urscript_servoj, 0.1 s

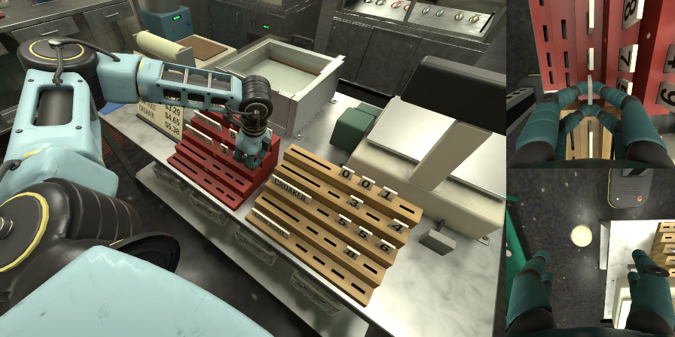R joints 10 117 3 105 -60 95 105, 375 -425 340, 0 0 -100, 0 100 0, 112, tips 19 -66 131, 19 66 131, -19 66 131, -19 -66 131. L joints 109 69 -121 116 -99 77 49, 442 321 125, 11 14 -98, 99 0 11, 0, tips 19 7 130, 19 -9 131, -19 -6 130, -19 5 130. Torso joints 802. Base. Head 39 50. Camera 113 48 598, 50 40 -77, 63 -78 0
servoj([0.1781, 2.0467, 0.0457, 1.8405, -1.0525, 1.6597, 1.8319]) # right
rq_move(0) # right
set_thumb([0.019, -0.066, 0.131]) # right
set_index([0.019, 0.066, 0.131]) # right
set_middle([-0.019, 0.066, 0.131]) # right
set_ring([-0.019, -0.066, 0.131]) # right
servoj([1.9087, 1.1975, -2.1055, 2.0314, -1.7351, 1.3488, 0.8484]) # left
rq_move(254) # left
set_thumb([0.019, 0.007, 0.130]) # left
set_index([0.019, -0.009, 0.131]) # left
set_middle([-0.019, -0.006, 0.130]) # left
set_ring([-0.019, 0.005, 0.130]) # left
set_torso([0.802])
set_base([0.000, 0.000, 0.0000])
set_head([0.6801, 0.8741])

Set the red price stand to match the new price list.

servoj([1.8986, 1.2020, -2.1075, 2.0236, -1.7332, 1.3307, 0.8299]) # left
rq_move(255) # left
set_thumb([0.019, -0.004, 0.125]) # left
set_index([0.019, 0.009, 0.122]) # left
set_middle([-0.019, 0.010, 0.121]) # left
set_ring([-0.019, -0.010, 0.122]) # left
set_base([0.000, 0.000, -0.0002])
